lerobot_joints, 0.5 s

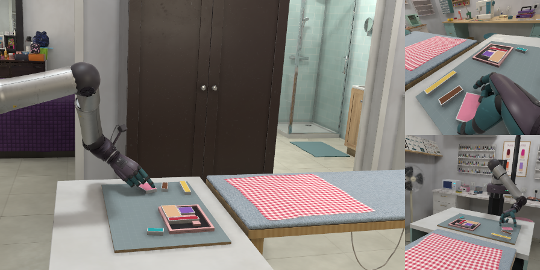R joints 8 77 43 88 57 -76 13, 666 88 45, 67 8 -73, 12 -99 0, 57, tips 15 -2 124, 14 95 125, 6 44 74, -10 40 66, -22 39 59. Torso joints 762. Base. Camera 20 -1380 604, 50 84 -23, 86 -50 6
{"j1.pos": 7.8, "j2.pos": 77.4, "j3.pos": 43.2, "j4.pos": 87.7, "j5.pos": 57.3, "j6.pos": -75.9, "j7.pos": 12.7, "grip.pos": 59, "thumb_x.pos": 15.1, "thumb_y.pos": -2.1, "thumb_z.pos": 124.4, "index_x.pos": 14.4, "index_y.pos": 95.3, "index_z.pos": 124.9, "middle_x.pos": 6.3, "middle_y.pos": 43.5, "middle_z.pos": 73.8, "ring_x.pos": -10.0, "ring_y.pos": 40.0, "ring_z.pos": 65.9, "little_x.pos": -21.6, "little_y.pos": 38.9, "little_z.pos": 59.3, "t1.pos": 761.6, "forward.pos": 0.0, "left.pos": 0.0, "turn_left.pos": 0.0}

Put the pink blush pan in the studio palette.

{"j1.pos": 7.5, "j2.pos": 78.8, "j3.pos": 42.5, "j4.pos": 86.3, "j5.pos": 57.0, "j6.pos": -75.2, "j7.pos": 12.4, "grip.pos": 59, "thumb_x.pos": 15.2, "thumb_y.pos": -1.6, "thumb_z.pos": 124.4, "index_x.pos": 14.5, "index_y.pos": 95.5, "index_z.pos": 124.8, "middle_x.pos": 6.3, "middle_y.pos": 44.0, "middle_z.pos": 73.6, "ring_x.pos": -10.0, "ring_y.pos": 40.1, "ring_z.pos": 65.8, "little_x.pos": -20.7, "little_y.pos": 38.9, "little_z.pos": 59.0, "t1.pos": 761.6, "forward.pos": 0.0, "left.pos": -0.1, "turn_left.pos": 0.0}
